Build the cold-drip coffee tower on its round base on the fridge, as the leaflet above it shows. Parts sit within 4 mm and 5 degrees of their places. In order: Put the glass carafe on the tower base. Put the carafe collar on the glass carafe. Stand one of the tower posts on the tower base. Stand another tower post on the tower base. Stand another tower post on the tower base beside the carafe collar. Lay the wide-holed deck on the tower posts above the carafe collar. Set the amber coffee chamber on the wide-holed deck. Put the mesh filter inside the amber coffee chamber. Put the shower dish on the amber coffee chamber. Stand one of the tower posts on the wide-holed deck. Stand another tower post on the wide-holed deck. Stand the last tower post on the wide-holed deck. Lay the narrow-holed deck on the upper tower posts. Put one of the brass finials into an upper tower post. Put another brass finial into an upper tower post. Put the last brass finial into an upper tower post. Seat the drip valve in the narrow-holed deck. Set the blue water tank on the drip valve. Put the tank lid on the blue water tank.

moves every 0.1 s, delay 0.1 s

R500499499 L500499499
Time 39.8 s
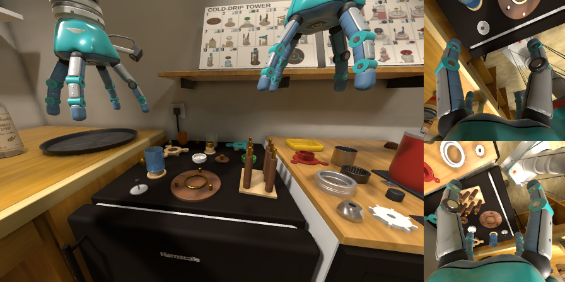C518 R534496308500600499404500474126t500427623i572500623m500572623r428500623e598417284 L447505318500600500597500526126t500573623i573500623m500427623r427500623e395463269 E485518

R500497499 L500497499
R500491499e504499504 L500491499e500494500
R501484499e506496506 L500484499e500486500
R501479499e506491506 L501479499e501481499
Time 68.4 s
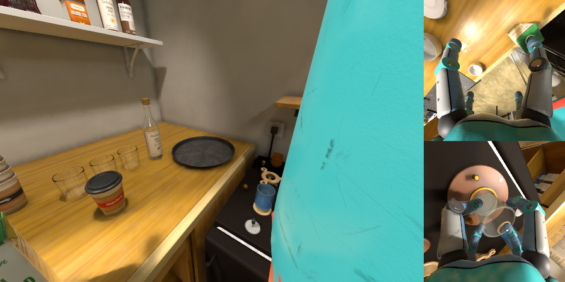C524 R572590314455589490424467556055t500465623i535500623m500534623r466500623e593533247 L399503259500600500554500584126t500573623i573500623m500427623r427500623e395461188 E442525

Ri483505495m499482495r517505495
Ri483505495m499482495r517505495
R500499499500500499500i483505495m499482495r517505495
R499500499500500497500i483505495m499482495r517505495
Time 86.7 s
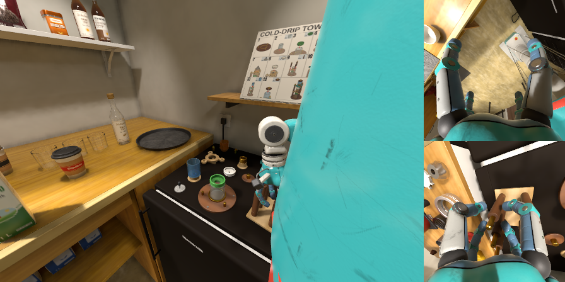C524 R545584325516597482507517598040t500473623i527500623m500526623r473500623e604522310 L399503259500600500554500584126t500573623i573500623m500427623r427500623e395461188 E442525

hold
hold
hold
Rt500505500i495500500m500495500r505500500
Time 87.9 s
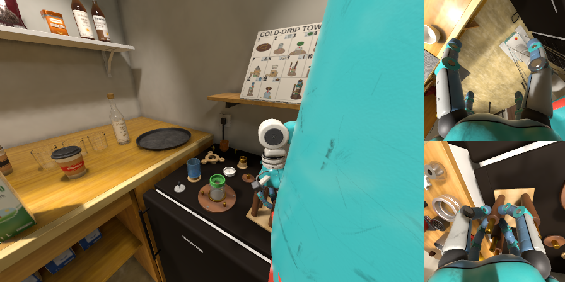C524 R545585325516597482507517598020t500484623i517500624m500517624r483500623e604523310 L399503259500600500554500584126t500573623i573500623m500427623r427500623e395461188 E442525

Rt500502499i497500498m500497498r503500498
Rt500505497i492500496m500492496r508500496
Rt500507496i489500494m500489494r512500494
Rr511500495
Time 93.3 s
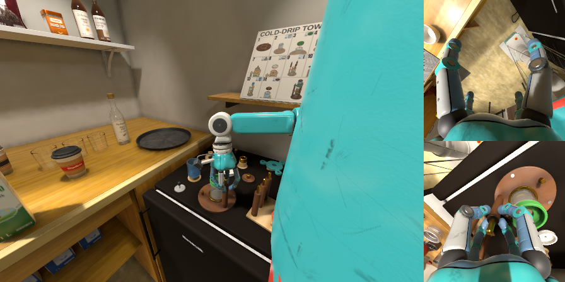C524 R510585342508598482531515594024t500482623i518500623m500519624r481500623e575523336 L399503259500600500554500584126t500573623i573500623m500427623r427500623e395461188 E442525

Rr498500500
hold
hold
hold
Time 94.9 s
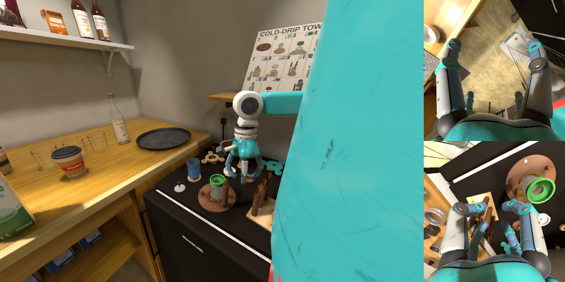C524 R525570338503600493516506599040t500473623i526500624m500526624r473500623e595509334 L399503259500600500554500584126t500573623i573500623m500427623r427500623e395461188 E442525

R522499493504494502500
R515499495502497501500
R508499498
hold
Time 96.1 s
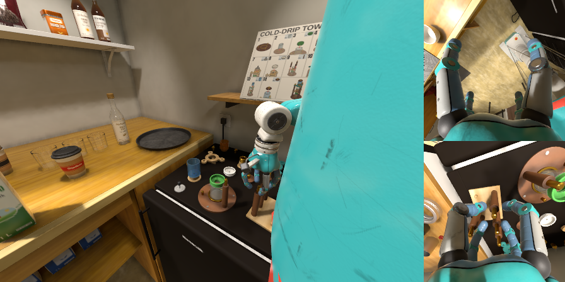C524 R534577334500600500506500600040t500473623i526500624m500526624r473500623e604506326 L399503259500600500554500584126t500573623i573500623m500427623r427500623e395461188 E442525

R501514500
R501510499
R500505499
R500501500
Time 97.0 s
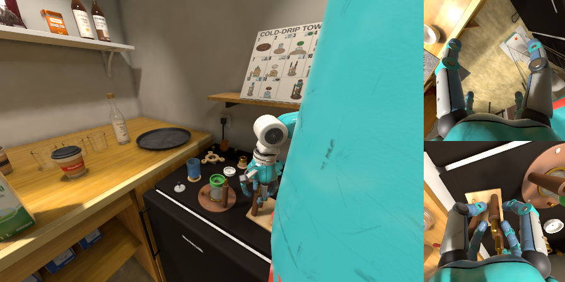C524 R534584334500600500506500600038t500474623i526500624m500526624r474500623e603510324 L399503259500600500554500584126t500573623i573500623m500427623r427500623e395461188 E442525

Rt500505500i494500500m500494500r505500500
Rt500505500i494500500m500494500r505500500
Rt500505500i494500500m500494500r505500500
Rt500505500i494500500m500493500r506500500
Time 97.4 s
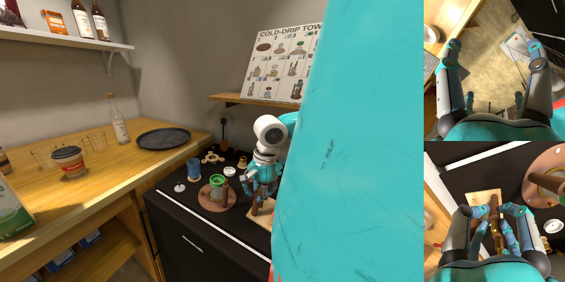C524 R534584334500600500506500600024t500481623i519500624m500518624r480500623e603510324 L399503259500600500554500584126t500573623i573500623m500427623r427500623e395461188 E442525

Rt500505500i493500499m500493499r506500500
Rt500501500i495500499m500498499r506500500
Rt500504498i494500497m500493496r505500497
Rt500507496i489500494m500488494r510500494
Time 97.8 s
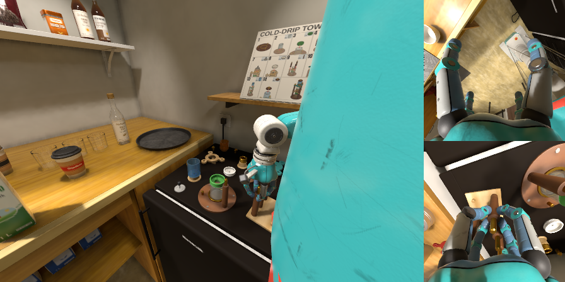C524 R534584334500600500506500600018t500484624i515500624m500515625r483500625e603510324 L399503259500600500554500584126t500573623i573500623m500427623r427500623e395461188 E442525

Rt500508496i488500494m500487494r511500494
Ri489500494m500488494
hold
hold
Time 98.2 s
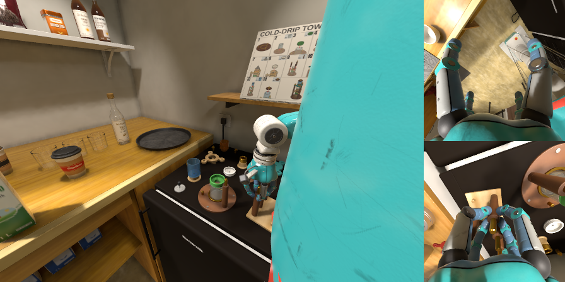C524 R535584334500600500506500600016t500484623i514500624m500514624r484500623e603510324 L399503259500600500554500584126t500573623i573500623m500427623r427500623e395461188 E442525

R500492500i490500495
R500485500
R497484504
R493486509500501500500
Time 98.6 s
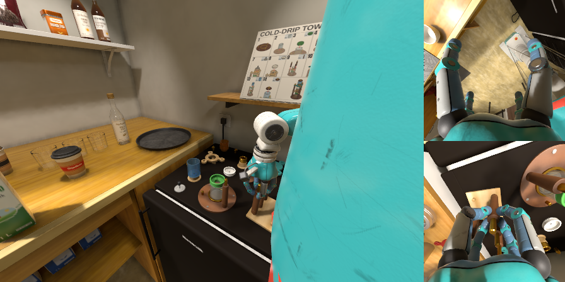C524 R534581334500600500506500600016t500484623i514500623m500514624r484500623e604509325 L399503259500600500554500584126t500573623i573500623m500427623r427500623e395461188 E442525

R487488518500504500500
R482491526500507500500
R479493534500508500500
R478494538500509500500
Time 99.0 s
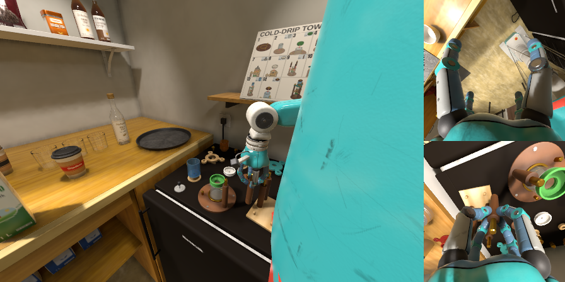C524 R529577342500600500512500599016t500484623i514500623m500514623r484500623e599509330 L399503259500600500554500584126t500573623i573500623m500427623r427500623e395461188 E442525

R477495539500509500500
R478496538500509500500
R480496533500508500500
R483496525500506500500
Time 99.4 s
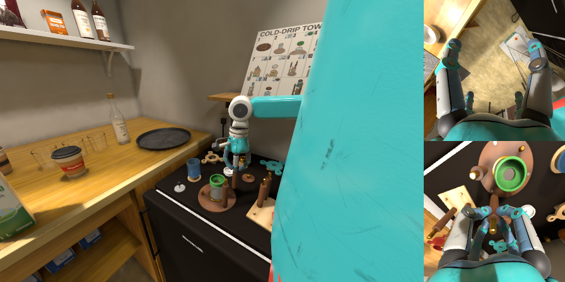C524 R519575359500600500525500597016t500484623i514500623m500514623r484500623e587513337 L399503259500600500554500584126t500573623i573500623m500427623r427500623e395461188 E442525

R486497518501504500500m499489495
R490497512
R495498505
hold
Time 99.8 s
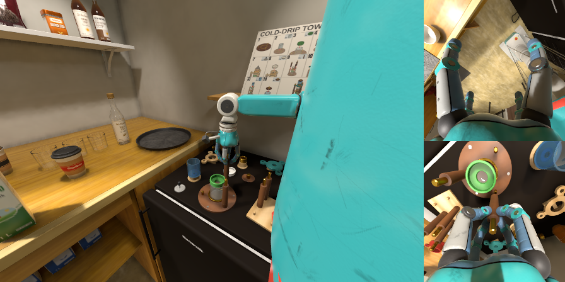C524 R512574368500600500532500595016t500484623i514500623m500514624r484500623e579515341 L399503259500600500554500584126t500573623i573500623m500427623r427500623e395461188 E442525

hold
hold
R500500499
R499502499499500500500
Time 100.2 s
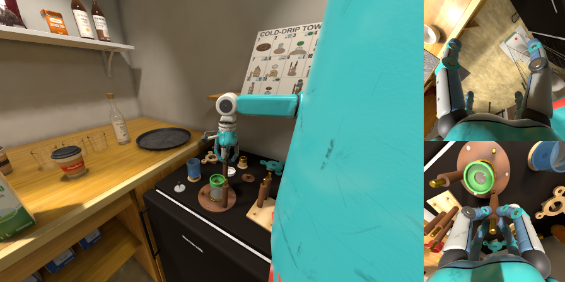C524 R512574368500600500531500595016t500485623i514500623m500514624r484500623e579515341 L399503259500600500554500584126t500573623i573500623m500427623r427500623e395461188 E442525

R499505498
R499506498
R500508499
R501509500
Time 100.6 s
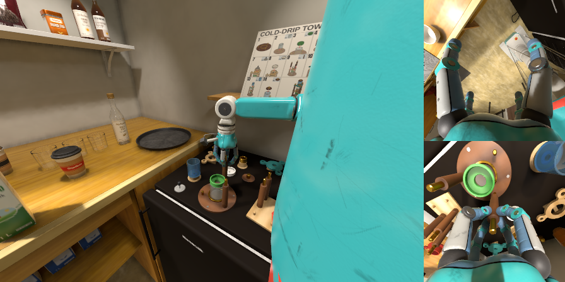C524 R511577367500600499532501595016t500485623i514500623m500514624r484500623e578516340 L399503259500600500554500584126t500573623i573500623m500427623r427500623e395461188 E442525

R501508500
R501506500
R500505500
R500506499
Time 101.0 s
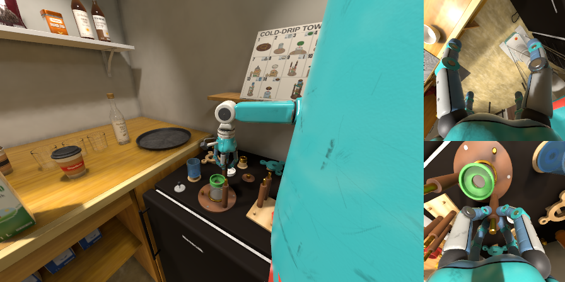C524 R511581367500600499532501595016t500485623i514500623m500514624r484500623e577518340 L399503259500600500554500584126t500573623i573500623m500427623r427500623e395461188 E442525

R501506499t500508496i491499495m499490495r511499494
R501505500
R501504500
R501503499
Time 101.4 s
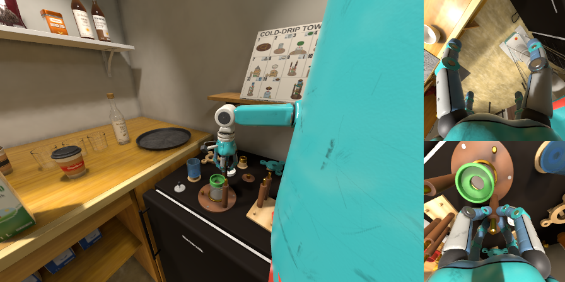C524 R511584368500600499532500595016t500485623i514500623m500514624r484500623e576519339 L399503259500600500554500584126t500573623i573500623m500427623r427500623e395461188 E442525

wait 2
Rt500506497i493499497m499492496r508499496
Rt500502499i497500499m500497499r503500499
Rt500499500i501500500m500501500r499500500
Rt500498500i502500500m500502500r498500500
Rt500497500i503500500m500503500r497500500
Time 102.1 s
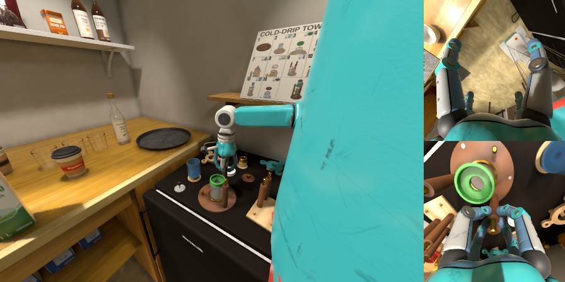C524 R511585367500600499532500595019t500483623i515500623m500515624r483500623e576520339 L399503259500600500554500584126t500573623i573500623m500427623r427500623e395461188 E442525

Rt500496500i504500500m500504500r496500500
R500499500t500495500i506500500m500507500r495500500
Rt500497500m500505500r497500500
hold
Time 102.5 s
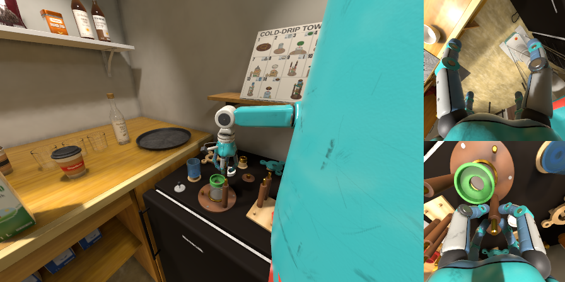C524 R511585367500600499532501595030t500478623i520500623m500521624r478500623e576520339 L399503259500600500554500584126t500573623i573500623m500427623r427500623e395461188 E442525

Ri502500500
hold
hold
R501489499t500495500i505500500m500504499r496500500
R501479499
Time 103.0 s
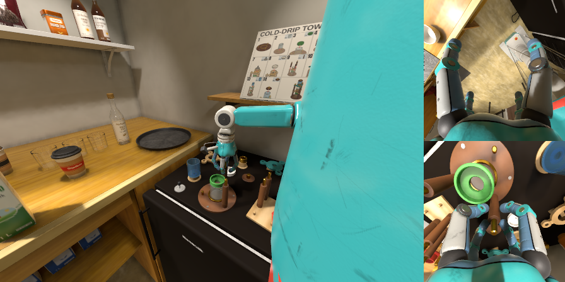C524 R511584367500600499531501595031t500478623i522500623m500522624r478500623e576520339 L399503259500600500554500584126t500573623i573500623m500427623r427500623e395461188 E442525

R501474500r496500500
R501472499
R506477494500503500500
R513484489500507500500
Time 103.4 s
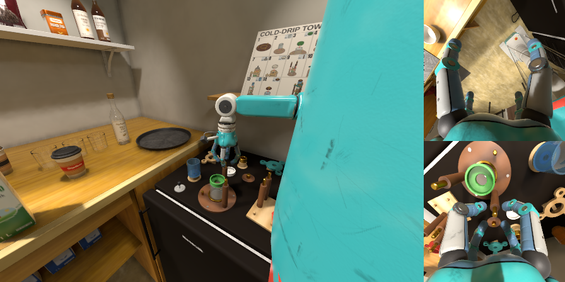C524 R512573367500600500532500595039t500473623i527500623m500526623r474500623e578516341 L399503259500600500554500584126t500573623i573500623m500427623r427500623e395461188 E442525

R518491485500512500500
R521495483500516500500
R523497482500518500500e524496486
R524498481500518500500
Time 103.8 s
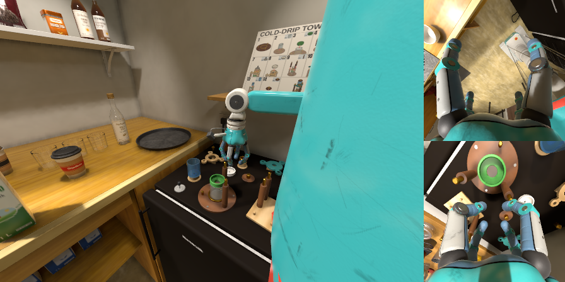C524 R520570360500600500550500586040t500473623i527500623m500526623r473500623e586514337 L399503259500600500554500584126t500573623i573500623m500427623r427500623e395461188 E442525

R525499481500518500500
R525500481500519500500
R525499481500518500500
R525499480500518500500
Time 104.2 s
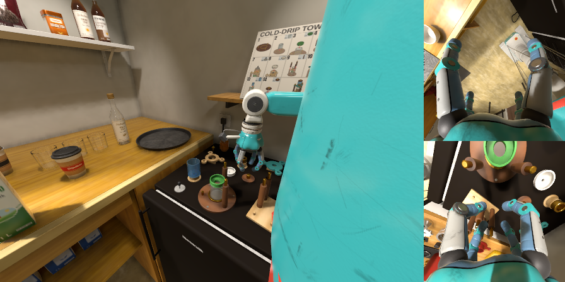C524 R530570352500600500573500569040t500473623i527500623m500526623r473500623e597513329 L399503259500600500554500584126t500573623i573500623m500427623r427500623e395461188 E442525

R525500480500518500500
R524500481500518500500
R524500481500518500500
R525500480500518499500
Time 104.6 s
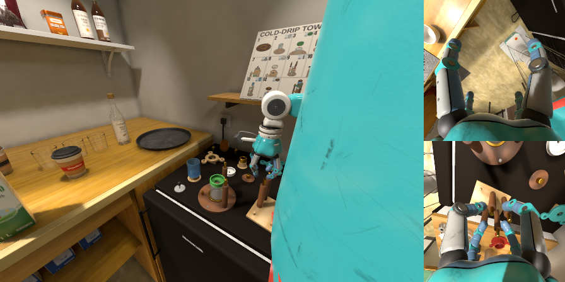C524 R542571343499600500590501543040t500473623i527500623m500526623r473500623e609513314 L399503259500600500554500584126t500573623i573500623m500427623r427500623e395461188 E442525

R525501480500518499500
R523502481500517500500
R519501485500511500500
R514501488
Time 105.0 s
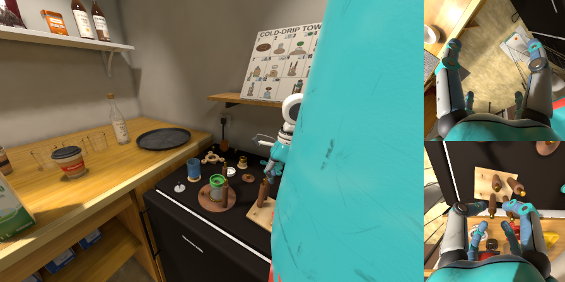C524 R551571335500600500598500522040t500473623i527500623m500526623r473500623e614512303 L399503259500600500554500584126t500573623i573500623m500427623r427500623e395461188 E442525

R508501494
R502499498500500500500
hold
R500499500
R500501500
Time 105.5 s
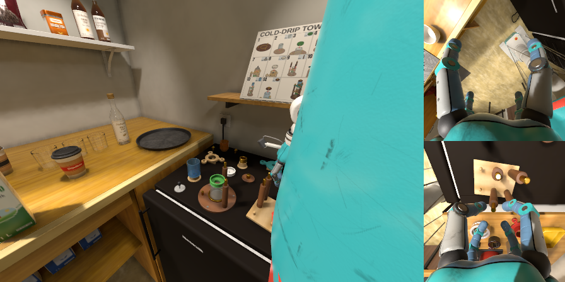C524 R554572333500600500598500520040t500473623i527500623m500526623r473500623e617511298 L399503259500600500554500584126t500573623i573500623m500427623r427500623e395461188 E442525

R499507500
R498515500e497505501
R498520500
R500521499
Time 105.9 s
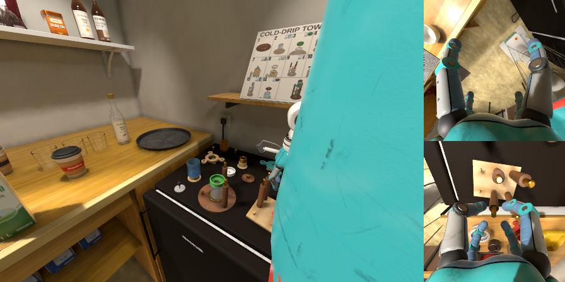C524 R553577333500600500598500520040t500473623i527500623m500526623r473500623e616513298 L399503259500600500554500584126t500573623i573500623m500427623r427500623e395461188 E442525

R501518499
R500514499
R500507500
hold
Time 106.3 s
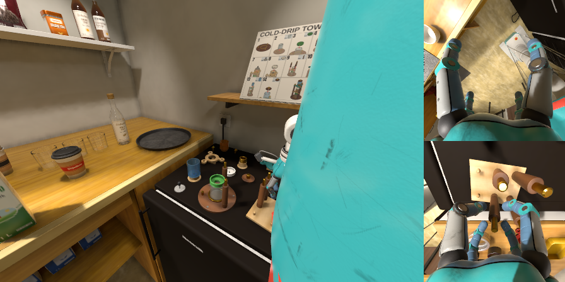C524 R553584333500600500598500520040t500473623i527500623m500526623r473500623e614516297 L399503259500600500554500584126t500573623i573500623m500427623r427500623e395461188 E442525

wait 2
Rt500505500i495500500m500496500r505500500
hold
Rt500505500i495500500r505500500
Rt500505500i494500500m500496501r505500500
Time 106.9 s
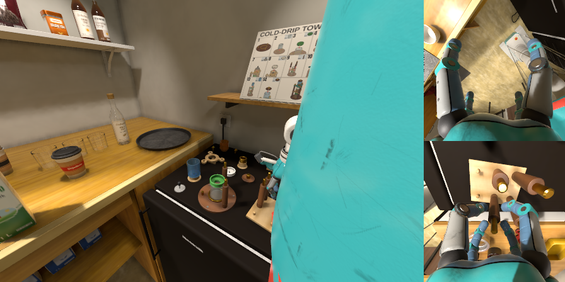C524 R553584333500600500598500520034t500477623i524500623m500524623r476500623e614516297 L399503259500600500554500584126t500573623i573500623m500427623r427500623e395461188 E442525

Rt500505500i494500500m500496501r505500500
Rt500505500i494500500m500495500r505500500
Rt500505500i494500500m500494500r505500500
Rt500505500i494500500m500494500r505500500
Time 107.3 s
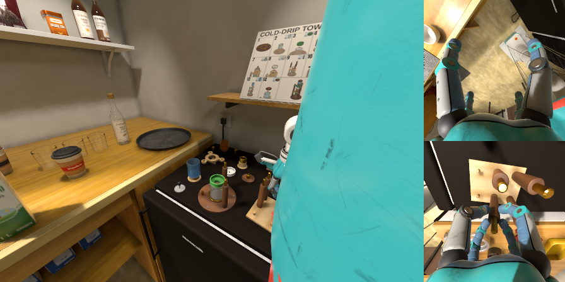C524 R553584333500600500598500520024t500482623i518500624m500520624r481500623e614516297 L399503259500600500554500584126t500573623i573500623m500427623r427500623e395461188 E442525

Rt500505500i494500500m500494500r506500500
Rt500502499i496500498m500496498r504500498
Rt500505497i491500495m500491495r509500495
Rt500507495i488500493m500488493r511500493
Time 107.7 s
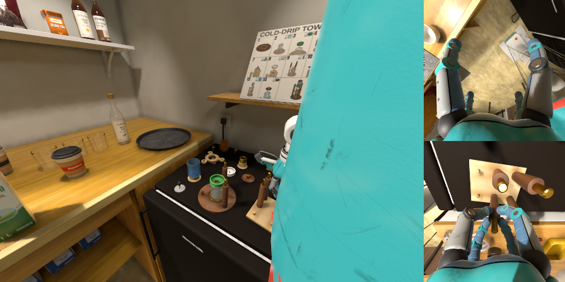C524 R553584333500600500598500520018t500485624i515500624m500517624r484500624e614516297 L399503259500600500554500584126t500573623i573500623m500427623r427500623e395461188 E442525

Rt500507496i489500494m500489494r511500494
Rm500490495
Ri490500495r510500495
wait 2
R500491500
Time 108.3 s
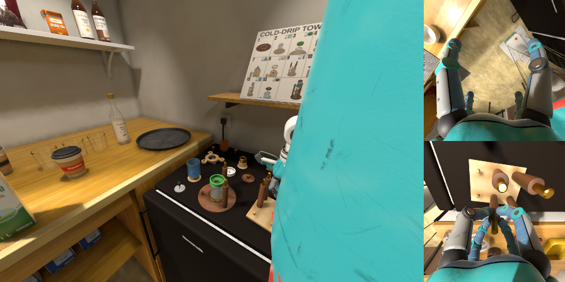C524 R553584333500600500598500520016t500486623i514500623m500516623r484500623e614516297 L399503259500600500554500584126t500573623i573500623m500427623r427500623e395461188 E442525

R499484499
R494480498
R487478499500499500500
R476478501500496500500
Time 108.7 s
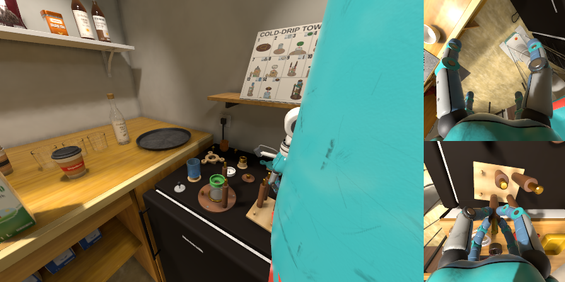C524 R551578333500600500598500520016t500486623i514500623m500516623r484500623e614515298 L399503259500600500554500584126t500573623i573500623m500427623r427500623e395461188 E442525

R466478503500493500500e481507534
R462479509500491500500
R461480516500491500500
R461481521500491500500
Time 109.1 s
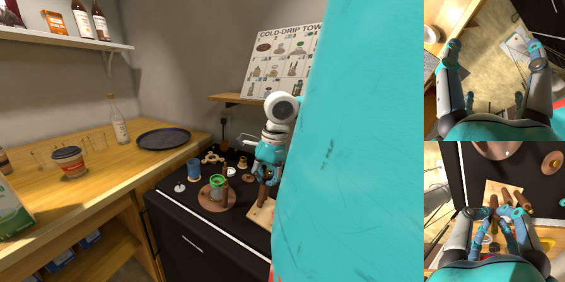C524 R536569336500600500595500531016t500486623i514500623m500516623r484500623e607518311 L399503259500600500554500584126t500573623i573500623m500427623r427500623e395461188 E442525

R462481525500491500500
R462483526500491500500
R461485524500491500500e463492538
R459489520500491501500e463488536
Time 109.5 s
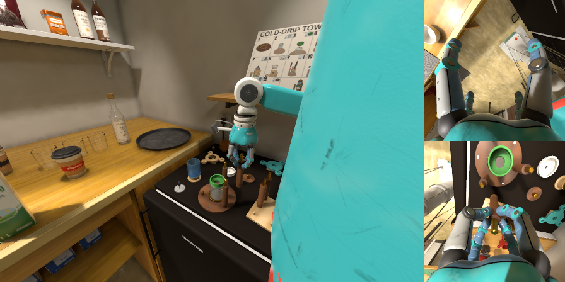C524 R519562346500600500590500544016t500486623i514500623m500516623r484500623e591520329 L399503259500600500554500584126t500573623i573500623m500427623r427500623e395461188 E442525

R458493515500491501500e460494528
R458499510500491500500e458504518
R458505507500491500500
R466510505500492501500
